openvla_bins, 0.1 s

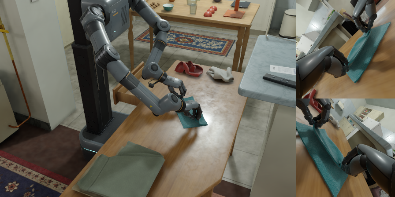R 234 95 1440, 34 74 58, 76 -58 29, 0, tips 16 44 122, 24 57 125, 6 58 126, -13 50 121. L 178 -13 1596, 35 74 58, -90 9 42, 0, tips 18 -45 121, 25 -60 124, 6 -60 125, -13 -53 121. Base. Camera 1657, -1 -82 -57

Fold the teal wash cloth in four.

124 129 129 130 127 126 0 128 128 128 128 128 128 128 128 128 128 128 128 125 129 128 128 128 128 0 128 128 128 128 128 128 128 128 128 128 128 128 128 128 128
